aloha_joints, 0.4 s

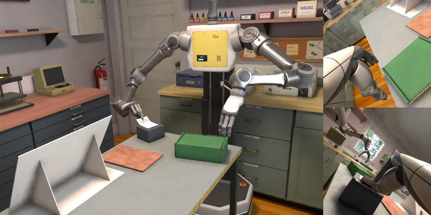R joints -3 53 -27 84 -24 57 60, 480 -305 102, 31 70 -64, 27 58 77, 0, tips 17 43 133, 18 54 135, 7 48 69, -11 46 61. L joints 40 54 -50 115 43 -72 58, 625 221 160, -15 -7 -99, -98 13 14, 88, tips 10 0 134, 25 -104 136, 6 -105 135, -12 -105 131. Torso joints 837. Base. Camera 1818 476 637, -86 -42 -30, -42 91 -5
[0.696, 0.940, -0.881, 2.002, 0.755, -1.261, 1.006, 0.85, 0.010, 0.000, 0.134, 0.025, -0.104, 0.136, 0.006, -0.105, 0.135, -0.012, -0.105, 0.131, -0.046, 0.929, -0.464, 1.472, -0.411, 0.996, 1.041, 0.00, 0.017, 0.043, 0.133, 0.018, 0.054, 0.135, 0.007, 0.048, 0.069, -0.011, 0.046, 0.061, 0.837, 0.000, 0.000, 0.000]

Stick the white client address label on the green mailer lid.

[0.697, 0.940, -0.881, 2.002, 0.755, -1.261, 1.006, 0.56, 0.013, -0.015, 0.134, 0.025, -0.087, 0.136, 0.006, -0.087, 0.135, -0.012, -0.088, 0.131, -0.043, 1.009, -0.427, 1.662, -0.409, 0.867, 1.163, 0.00, 0.018, 0.053, 0.130, 0.020, 0.043, 0.130, 0.007, 0.048, 0.069, -0.011, 0.046, 0.061, 0.837, 0.000, 0.000, 0.000]
